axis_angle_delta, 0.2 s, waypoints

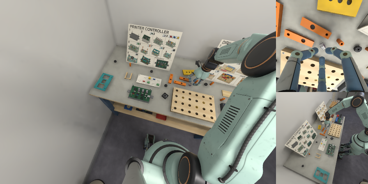R 538 -79 61, 0 0 -100, -12 -99 0, 23, tips 0 -20 147, 17 10 147, -17 10 146. Base. Camera 32 227 669, 44 13 -89, 28 -96 0

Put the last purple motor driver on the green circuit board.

position: 0.0 0.0 -0.4; gripper: 2.4; thumb: 0.0 0.1 0.0; index: 0.0 0.0 0.0; middle: 0.0 0.0 0.0
base: 0.0 0.0 0.0
